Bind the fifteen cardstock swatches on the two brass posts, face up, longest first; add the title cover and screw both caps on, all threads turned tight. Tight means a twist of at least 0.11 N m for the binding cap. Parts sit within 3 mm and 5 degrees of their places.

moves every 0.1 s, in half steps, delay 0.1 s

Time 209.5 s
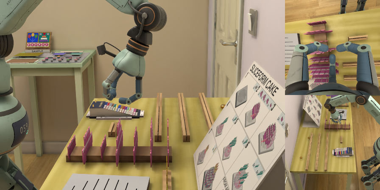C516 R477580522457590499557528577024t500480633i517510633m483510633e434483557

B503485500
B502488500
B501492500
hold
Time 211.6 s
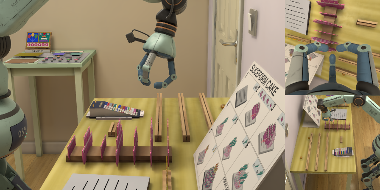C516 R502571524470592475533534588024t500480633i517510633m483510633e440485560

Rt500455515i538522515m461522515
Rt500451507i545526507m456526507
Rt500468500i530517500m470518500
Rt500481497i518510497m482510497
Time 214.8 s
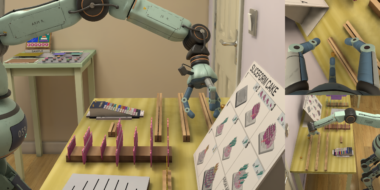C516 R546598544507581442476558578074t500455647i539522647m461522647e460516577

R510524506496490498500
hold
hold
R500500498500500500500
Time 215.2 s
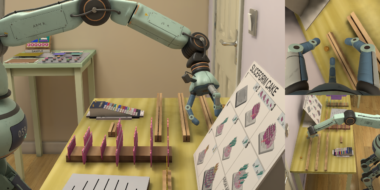C516 R549603545513579440471561574074t500455647i539522647m461522647e460519579

hold
R502498498500498500500t500506500i495497500m505497500
R510492492502490500500t500512500i490494500m511494500
R517488483504480502500t500512500i490494500m511494500
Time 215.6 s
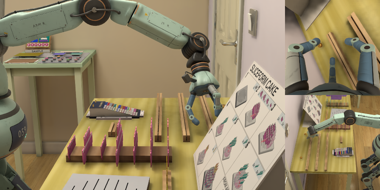C516 R549602545513579440471561574072t500456647i538522647m462522647e460519578

R521488479506476502500t500513500i489494500m511494500
R525492479508474502500t500503499i497498499m503498499
R527496479508474502500t500507498i492495498m508495498
R527500477506474502500t500502499i498499499m502499499
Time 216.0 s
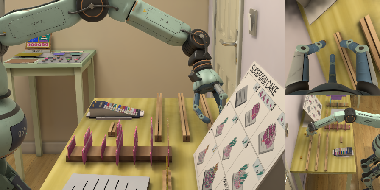C516 R554600541521582446458557570044t500471647i526515647m474515647e459516575

R525504479506472502500t500506499i494497498m506496498
R523506477508470502500t500501501i499500501m501500501
R521506479508468502500t500501500i498499500m503499500
R517506479508466500500t500499501i501500501m499501501
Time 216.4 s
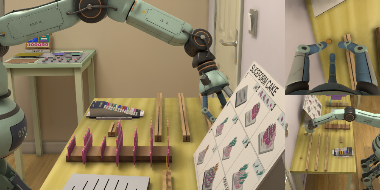C516 R560601537530585456443553563034t500475646i522513645m478512645e459517569

R515508484508466500500i501500501
R511510484508466502500
R508516488508468502500
R506520490506470502500
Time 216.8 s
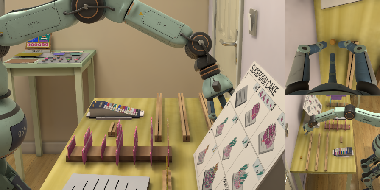C516 R563603533538587470428549549036t500474646i523513646m478513646e459516563

R504514494504480500500
hold
hold
hold
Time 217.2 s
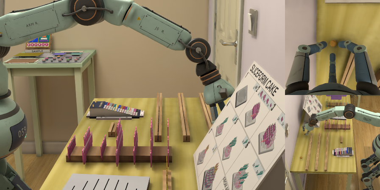C516 R564606532542588479421547540036t500474647i523513647m478513646e458517560

R508508496
R518516489
R524520487
R522520489
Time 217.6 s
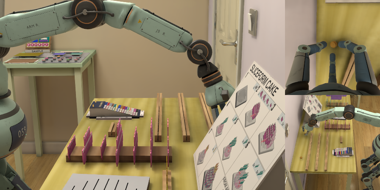C516 R566608531542588479421547540036t500474647i523513647m478513646e459521559

R512520494
R504518496
R502508498
hold
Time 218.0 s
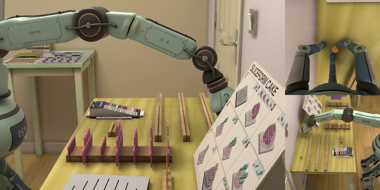C516 R569612530542588479421547540036t500474647i523513647m478513646e461530558

hold
Rt500505500i496498500m508495500
hold
R502504500t500505500i496498500m504498500
Rt500505500i496498500m503498500
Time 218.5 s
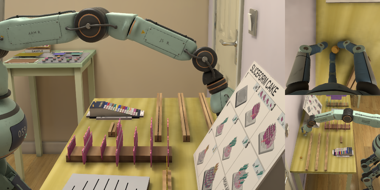C516 R569612530542588479421547540028t500478647i520511646m482510646e461530558

Rt500501500i499501500m501500500
R500500500t500503498i496499498m505497498
Rt500503498i494498497m507497497
Rt500504498i493497497m508496496
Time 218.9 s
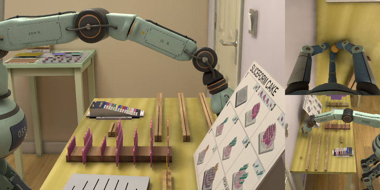C516 R569612530542588479421547540023t500482646i519510646m484509646e461530558

Rm507497497
hold
hold
hold
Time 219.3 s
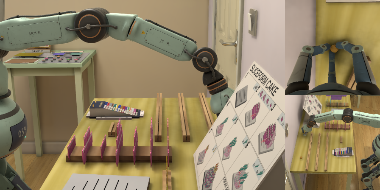C516 R569612530542588479421547540018t500485644i518508645m485506645e461530558

hold
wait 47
R496484504500504500500
R488468508500510502500
R473462517498514502500
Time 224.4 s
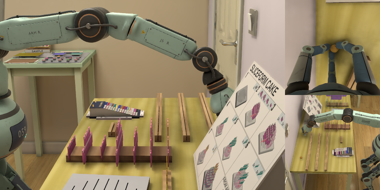C516 R569611530542588478422547541017t500485644i518508645m485505645e461529559

R457464527498516504500
R439468540498520506500
R425474548498522506500
R412478555496522506500
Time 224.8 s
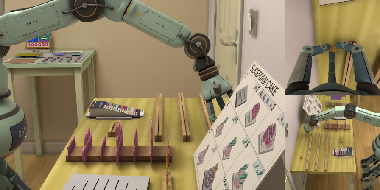C516 R560603535537589472426546550017t500485644i518508645m485505645e457513564

R408484555496520506500
R406488559498518506500
R404492557500518506500
R404492555500516504500
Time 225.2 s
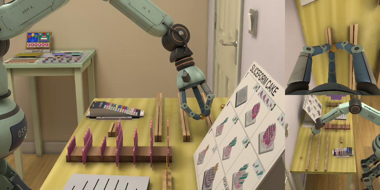C516 R540599547530589466433545559017t500485644i518508645m485505645e449494572

R404492557498514504500
R404494557498512504500
R404496557500512504500
R404496557500510502500
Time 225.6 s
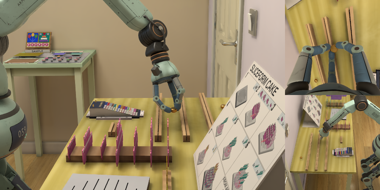C516 R519597559524589462439545565017t500485644i518508645m485505645e439482578

R406494555500508502500
R402494555500508502500
R404496553502506500500
R404496553502504500500
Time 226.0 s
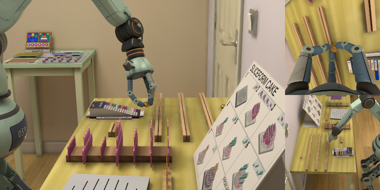C516 R497596571522589460443545569017t500485644i518508645m485505645e429472583

R402494555502504500500
R404494553502504498500
R402496553502502496500
R404498553502500496500
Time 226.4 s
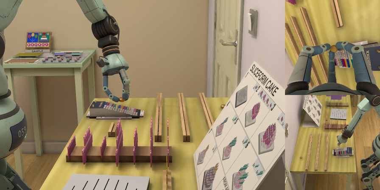C516 R476594582523589461446545571017t500485644i518508645m485505645e418465587

R406500551502500496500
R419508543502502496500
R439516532502504498500
R465514519
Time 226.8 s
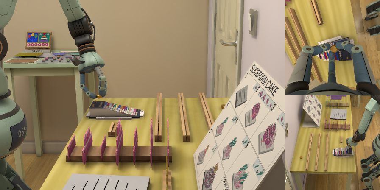C516 R456594592527588461448547571017t500485644i518508645m485505645e409461591

hold
hold
hold
hold
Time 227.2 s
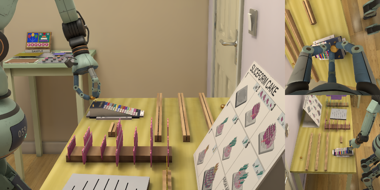C516 R452596595527588461449547572017t500485644i518508645m485505645e409461593

hold
R500500502
hold
hold
hold
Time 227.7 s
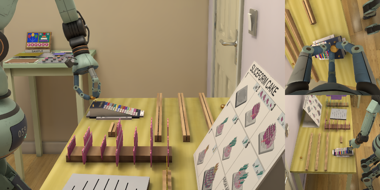C516 R452596595526588461449547572017t500485644i518508645m485505645e409461593

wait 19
R502506494496500502500
R506512488492500504500
R505514484490500506500
R505514484490500506500
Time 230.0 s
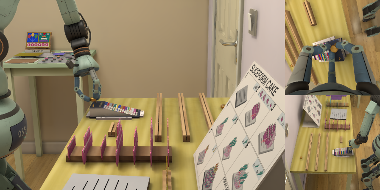C516 R452598593524587458448548570017t500485644i518508645m485505645e411463594

hold
R500502498
hold
hold
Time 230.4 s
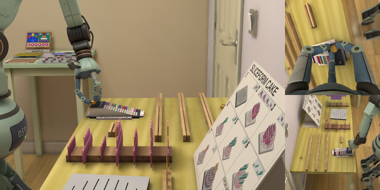C516 R453599591523587455447549569017t500485644i518508645m485505645e414464595

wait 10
R500502500
R500504500
R500506498
R500508498
R500510500
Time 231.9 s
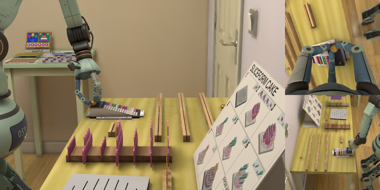C516 R453600591523586455447550569017t500485644i518508645m485505645e415465596

R502508502
hold
R500502500i493499498
hold
hold
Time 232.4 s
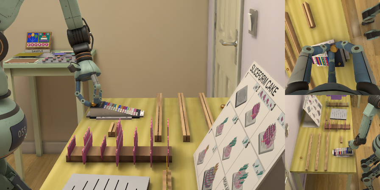C516 R453601591523586455447550569017t500485644i518507645m486504645e416466596

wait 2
Rt500499501i494500499m504501499
Rt500495501i498502500m499504500
Rt500491502i502505501m494507502
Rt500491502i504505501m493508502
R500500500i504505501m493507502
Rm492508502
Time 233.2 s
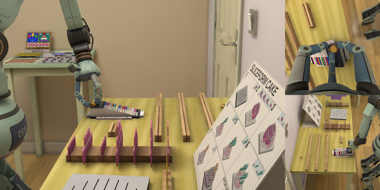C516 R453601591523586455447550569028t500476646i521511646m483508645e416466596

Ri501501500m492508502
Rm492508502
R502502500504504502500m492508503
R502500498514510506500m492509503
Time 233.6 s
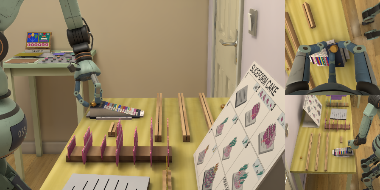C516 R453601591522587455447549569033t500475647i522513647m480510645e416466596

R500500498522514507500m492509504
R500500498526514509500
R500500498528516509500
R502500498528516509500m494508503
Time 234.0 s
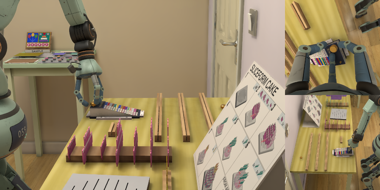C516 R452601591513594469452534581035t500475647i522513646m477512646e414463591

R502498498526516509500
R502498498528518507500
R502500498528518507500m498503501
R500498496526516509500m501499500
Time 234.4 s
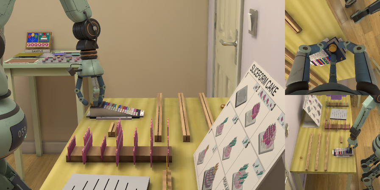C516 R452601591504599488463513592040t500475647i522513646m473519649e412461584

R502498498520512507500m504495499
R502498500510506502500m505494498
hold
hold
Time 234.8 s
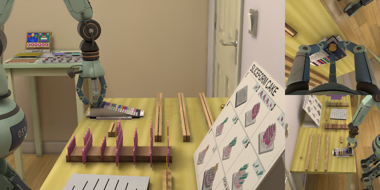C516 R452600591500600500469500595036t500475647i522513646m476514647e412461581

hold
R500502500500452500500
R500500500500406500500
R498500500500390500500
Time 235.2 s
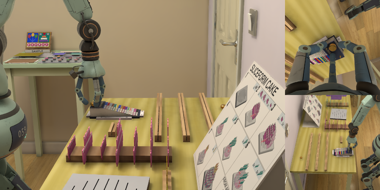C516 R452601591500600500447500585035t500475647i522513646m478513647e412461581

R500500500500390500500
R500500500498390500500
R500500500498398500500
R500500500500436500500
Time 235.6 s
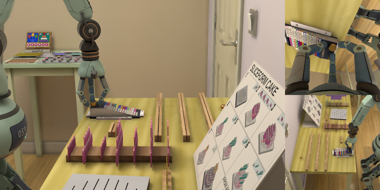C516 R452600591500600500402500519035t500475647i522513646m478513647e412461581

R500500500500476500500
hold
hold
R500502498t500506500i491495500m509494500
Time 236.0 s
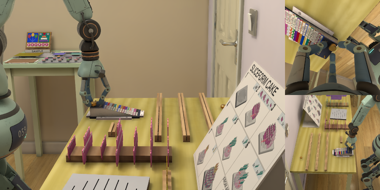C516 R452600591500600500400500500035t500475647i522513646m478513647e412461581

R498502498
Rt500506500i496497500m505497500
Rt500506500i496498500m504498500
Rt500503498i496498498m505498497
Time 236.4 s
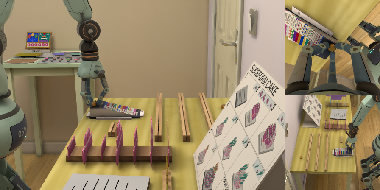C516 R452601591500600500400500500021t500481647i516509647m484509647e412461581

R500500500500508500500t500505497i493496496m508496496
R500500500500544500500t500504497m507496496
R500500500500578500500t500505498
R500502500502572500500t500506498i492497497m507494496
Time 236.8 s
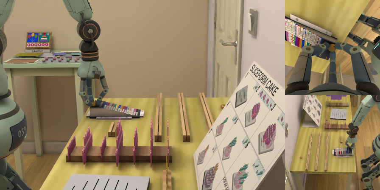C516 R452601591500600500402500522018t500482646i515508646m486509646e412461581

R500504500502558500500t500506497i492497496m508494495
R500502500500570500500t500507497i491496496m508493495
R500500500500590500500
R500500500500600500500i490496496m509493495
